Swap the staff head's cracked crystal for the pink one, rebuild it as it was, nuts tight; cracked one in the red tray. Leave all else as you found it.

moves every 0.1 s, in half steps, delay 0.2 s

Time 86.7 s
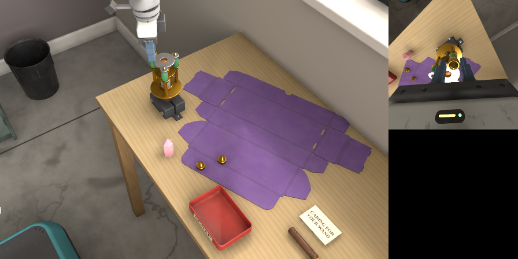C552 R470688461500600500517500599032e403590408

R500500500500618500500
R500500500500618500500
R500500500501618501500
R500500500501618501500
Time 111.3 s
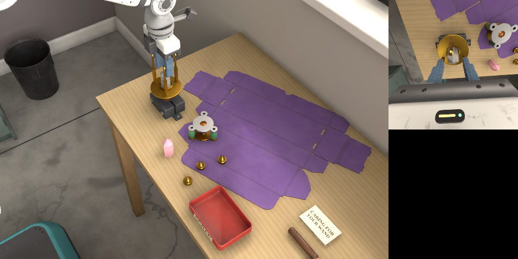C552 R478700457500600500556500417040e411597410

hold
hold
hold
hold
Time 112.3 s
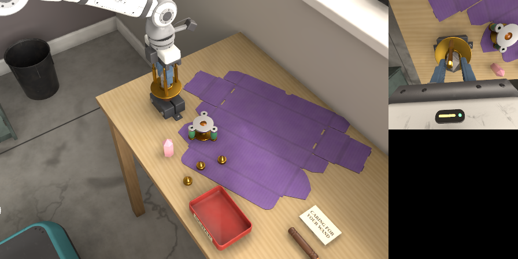C552 R478706457500600500556500417027e413600411

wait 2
R499480499
R499458499
R499430499
R500414500
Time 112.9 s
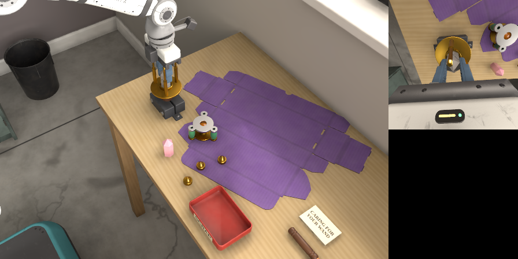C552 R478704457500600500556500417025e413599411

R501402499
R502400493500502500500
R507404473500508500500
R518412452500514500500
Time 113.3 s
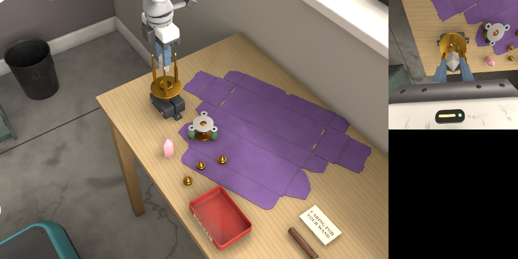C552 R478686457500600500556500417025e408593407

R529438424500520500500
R537466403500522500500
R540494392500524500500
R541510390500522500500
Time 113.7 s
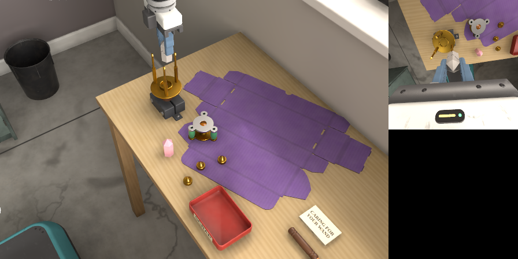C552 R482671445500600500546500411025e405587401

R540524392499522501500
R540532394499522501500
R540538394500524500500
R538542396499524499500
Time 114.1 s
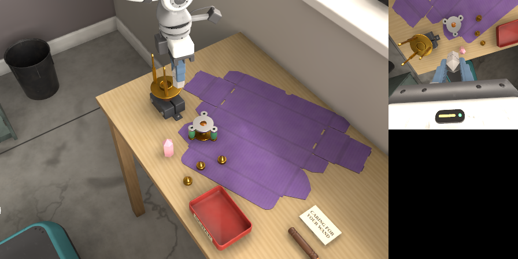C552 R491675421499600500530500405025e410585389

R537546397499522499500
R537550400499522499500
R538554402500522500500
R537556403500522500500
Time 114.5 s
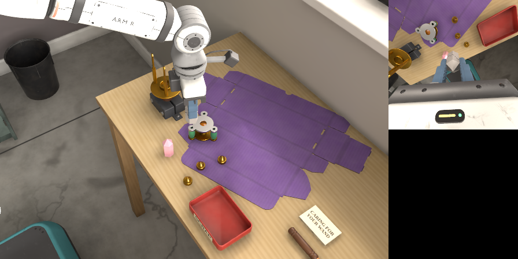C552 R498683402500600500516500401025e414587383

R537558406500522500500
R534560406499522499500
R534564409499522499500
R532566410500524500500
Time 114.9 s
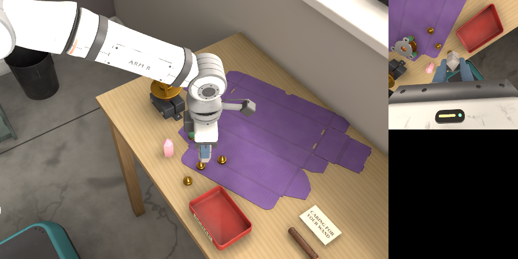C552 R506694383500600501500501400025e422594374

R531568417500524500500
R528566428499522499500
R518556452499514499500
R507542476
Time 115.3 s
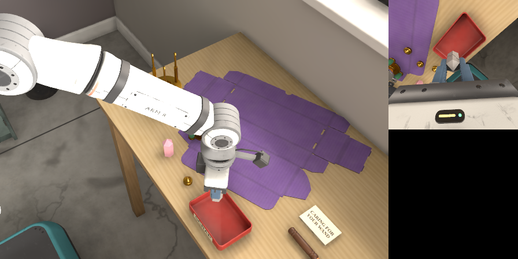C552 R512708365500600500484500401025e430603366

R503520492
R500506497
hold
hold
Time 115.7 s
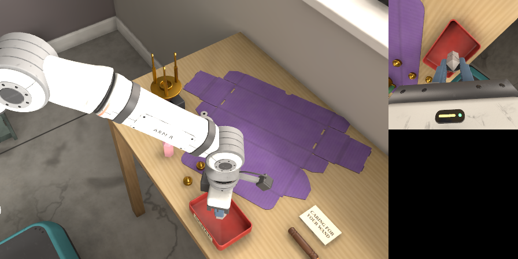C552 R514716360500600500480500402025e434609363

R499512501
R499526501
R500536500
R500536500
R500526500
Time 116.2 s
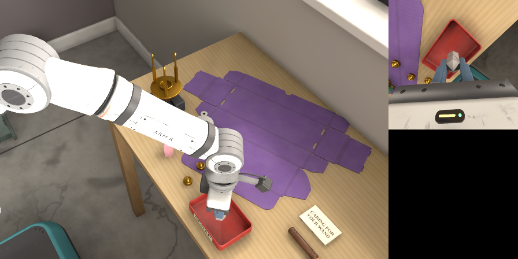C552 R514719360500600500480500402025e436611363

R500516500
R500508500
R500510500
R500510500
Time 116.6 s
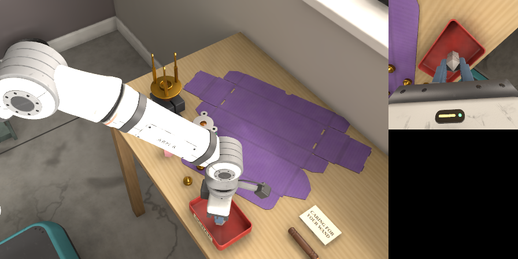C552 R514724360500600500480500402025e437614362

R500508500
hold
hold
R500502500500500500519
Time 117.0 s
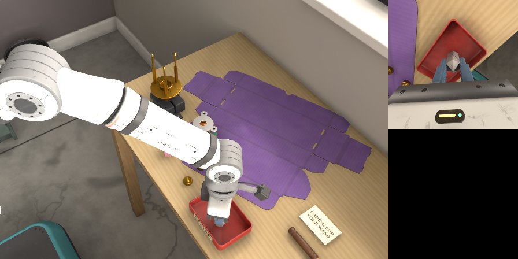C552 R514726360500600500480500402025e437615362

hold
R500500500
hold
hold
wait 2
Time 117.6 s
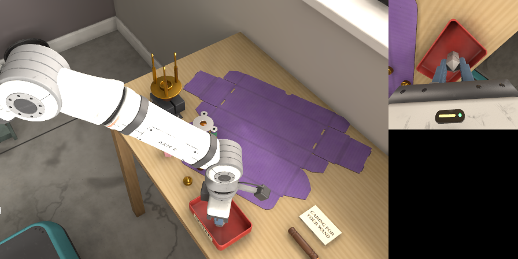C552 R514726360500600500480500402031e437615362

hold
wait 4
R499482499
R499460501
R499436504
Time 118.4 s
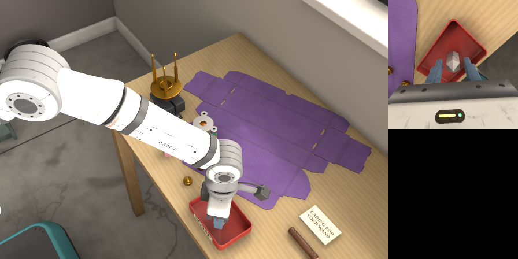C552 R514726360500600500480500402044e437615362

R497424511
R494426537500488500500
R488438568500476500500
R483460597500468500500
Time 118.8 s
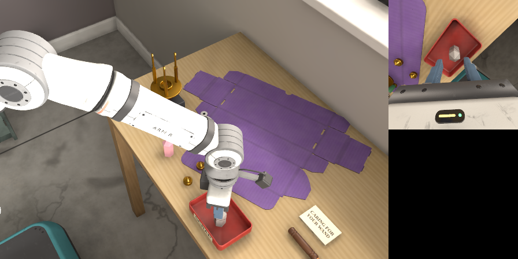C552 R514713362500600500480500402044e434609363

R482478610500466500500
R480494614501466501500
R482506613501466501500
R483524606500466500500
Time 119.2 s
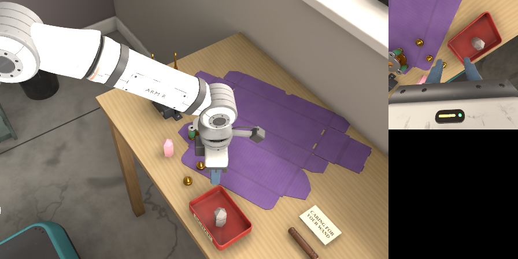C552 R510706384500600500505500400044e429602375

R485536593500468500500
R489540561500480500500
R494536528
R498522507
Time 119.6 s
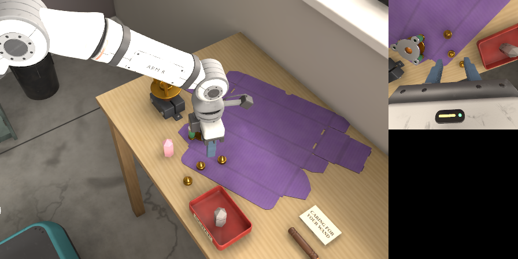C552 R507711402500600500525500403044e429604383

hold
hold
hold
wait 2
R487496504500482500500
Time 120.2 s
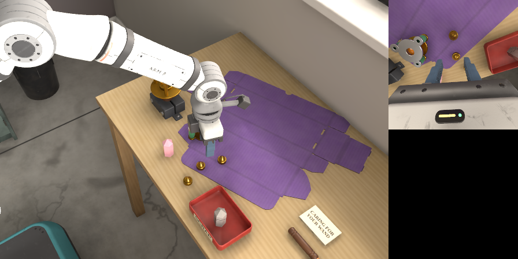C552 R507715404500600500526500403044e430607385

R470494510500466500500
R449488516500458500500
R433486520500458500500
R419486523500458500500
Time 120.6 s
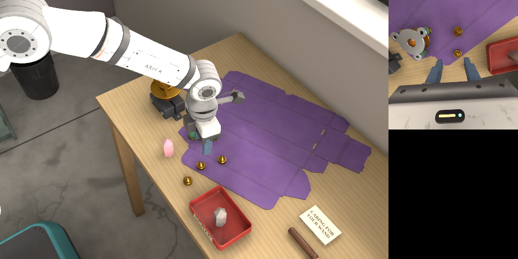C552 R503714405500600500540500408044e429604385

R413490526500458500500
R422496523499462501500
R439504518499466501500
R465514509500480500500
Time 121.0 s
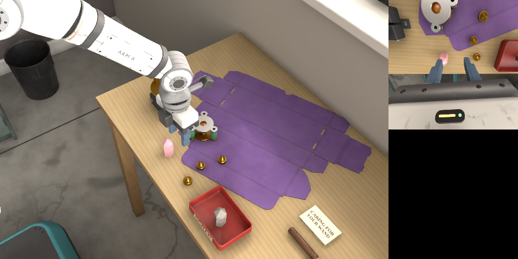C552 R486712410500600500565500424044e420594387

R483518505500492500500
R494514503
hold
hold
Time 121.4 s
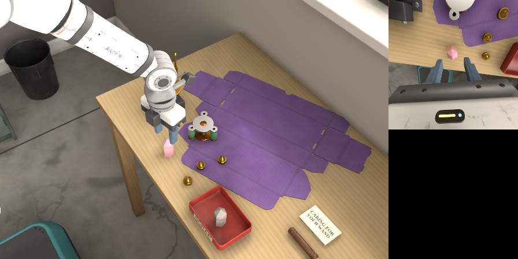C552 R480714412500600500574500433044e416591389

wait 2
R503512503500502500500
R503524506500504500500
R501536504
R500542503
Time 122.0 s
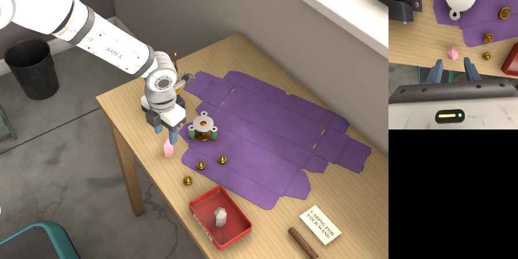C552 R480716412500600500574500432044e418593390

R497544500
R500540500
R500524500
hold
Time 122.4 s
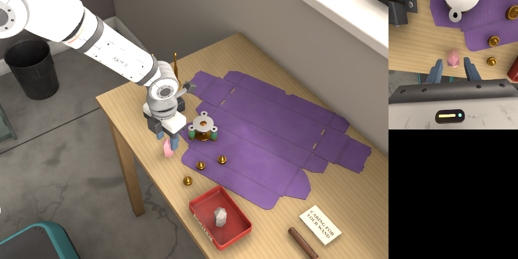C552 R480724413500600500573500432044e421597391

R500500500
R499500499500500500474
hold
hold
hold
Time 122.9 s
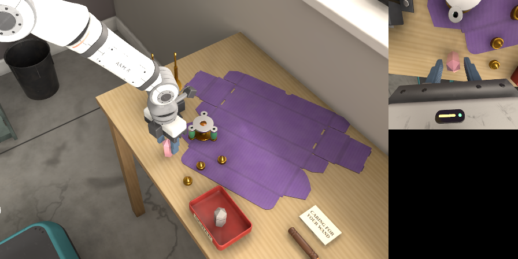C552 R480727413500600500573500432044e422599392

hold
hold
hold
hold
hold
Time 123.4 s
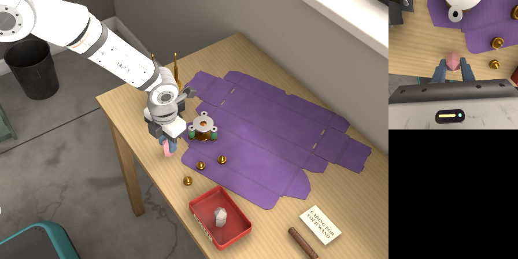C552 R480727413500600500573500432026e422599392

hold
R500482500500500500504
R499462501
R500434506
R498412513500502500500
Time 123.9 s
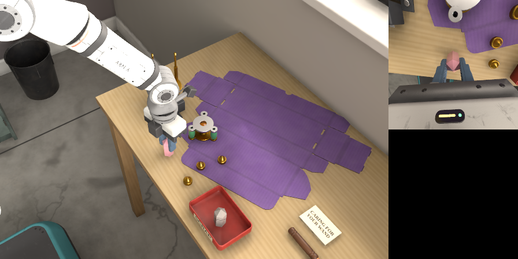C552 R480725413500600500573500432025e422598391

R498400524500506500500
R498396535500508500500
R498400547501510501500
R496402554501510501500
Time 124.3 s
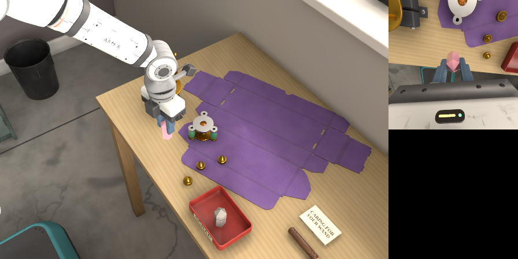C552 R480705417500600500571500429025e412588390

R495408561500510500500
R496412568500508500500
R495418575500508500500
R496424579501510501500
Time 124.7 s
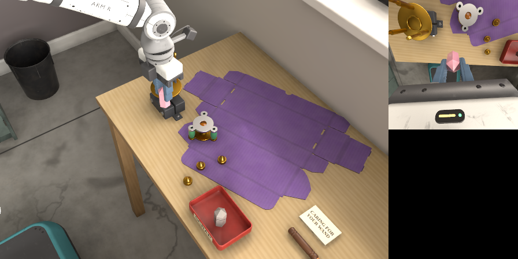C552 R479686429500600500566500425025e405584393

R495438586501510501500
R495458589500508500500
R496490582500508500500
R496520565500510500500
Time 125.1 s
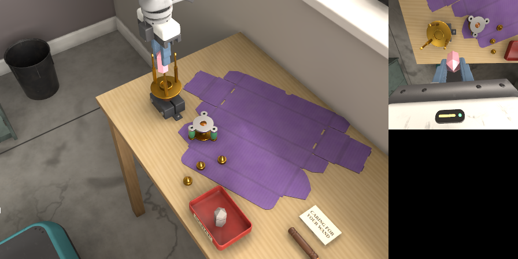C552 R478674444500600500561500421025e404584397

R498554544
R500574525501506499500
R500580511
R500572503
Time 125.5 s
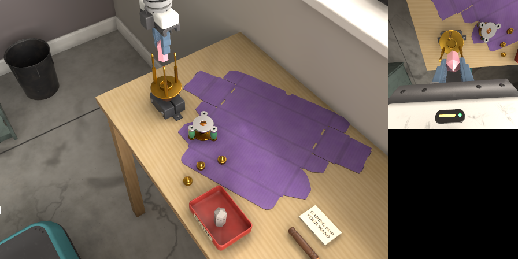C552 R478682456500600500556500417025e407591406

R500568500
R500564500
R499556499
R499540499
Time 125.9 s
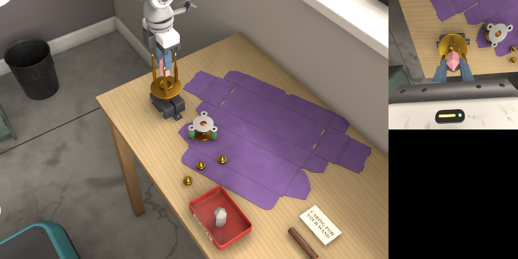C552 R478695457500600500556500417025e409594408

R500520500
R500506500
hold
hold
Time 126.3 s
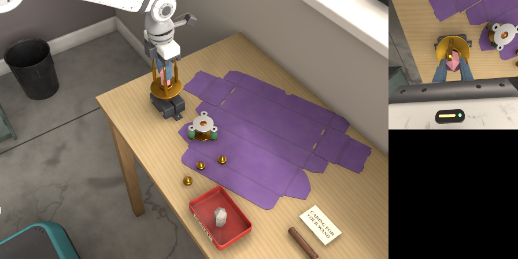C552 R478702457500600500556500417025e412598410

R499504499
R496510499
R497516500
R500516500
R500512500
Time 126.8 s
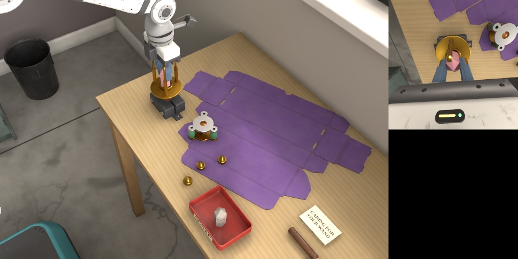C552 R478703457500600500556500417025e412598410

R499508499
hold
hold
R500502500
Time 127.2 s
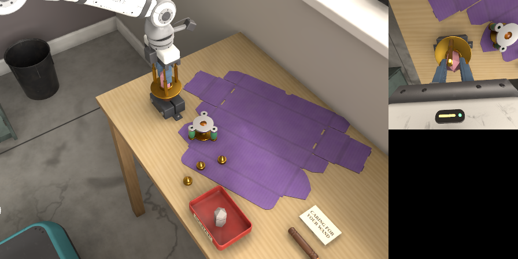C552 R478706457501600500556500417025e413599411

hold
R500502500500500500514
R500502500500500500512
R500500500
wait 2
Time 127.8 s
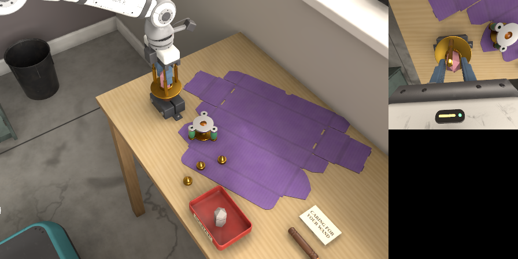C552 R478706457500600500556500417039e413599411

hold
R500480500
R500458500
R500430500
